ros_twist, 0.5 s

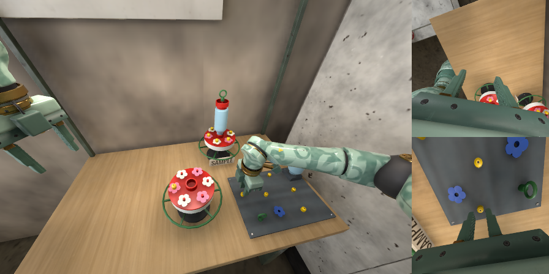R 461 -152 44, -1 1 -100, -98 -18 0, 23. L 379 340 316, 1 0 -100, 95 -31 1, 60. Base. Head 0 38. Camera 159 0 542, 79 0 -61, 0 -100 0

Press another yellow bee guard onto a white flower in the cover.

right_twist: {linear: {x: 0.000, y: 0.000, z: -0.026}, angular: {x: 0.00, y: 0.00, z: 0.00}}
right_gripper: {position: 0.023}
left_twist: {linear: {x: 0.000, y: 0.000, z: 0.000}, angular: {x: 0.00, y: 0.00, z: 0.00}}
left_gripper: {position: 0.060}
cmd_vel: {linear: {x: 0.000, y: 0.000}, angular: {z: 0.000}}
head: {pan: 0.00, tilt: 0.00}
